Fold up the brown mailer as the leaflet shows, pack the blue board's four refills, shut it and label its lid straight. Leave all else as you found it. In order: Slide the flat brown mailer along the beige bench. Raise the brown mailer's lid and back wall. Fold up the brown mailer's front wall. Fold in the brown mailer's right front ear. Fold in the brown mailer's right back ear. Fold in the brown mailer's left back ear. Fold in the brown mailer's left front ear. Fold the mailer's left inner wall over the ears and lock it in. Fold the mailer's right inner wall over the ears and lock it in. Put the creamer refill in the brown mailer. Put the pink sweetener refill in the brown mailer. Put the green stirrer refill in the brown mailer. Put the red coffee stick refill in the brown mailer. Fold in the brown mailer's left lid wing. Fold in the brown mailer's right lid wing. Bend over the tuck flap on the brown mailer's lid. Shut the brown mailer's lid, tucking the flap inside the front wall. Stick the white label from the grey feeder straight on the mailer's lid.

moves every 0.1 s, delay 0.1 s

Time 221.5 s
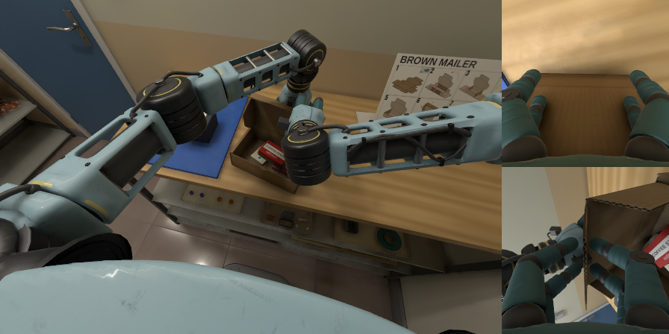C558 R533582337519542589479590462016t519483630i519515630m481515630r481485630e594534277 L533610361504599509588501453104t518560631i519440631m481440631r481560631e468558311 E514557

Rt500504500
Rt500505500i500496500m500496500r500504500
Rt500505500i500496500m500496500r500504500
Rt500505500i500496500m500496500r500504500
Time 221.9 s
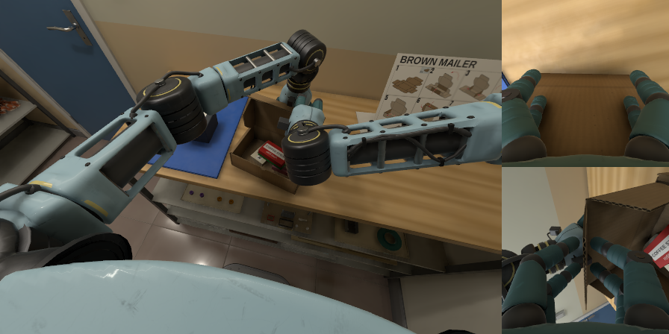C558 R533582337519542589479590462010t519487631i519513631m481513631r481487631e594535277 L533610361504599509588501453104t518560631i519440631m481440631r481560631e468558311 E514557

Rt500505500i500496500m500496500r500504500
R499499499t500505500i500496500m500496500r500504500
Rt500503500i500496500m500496500r500504500
R498501497t500499500i500501500m500501500r500505500
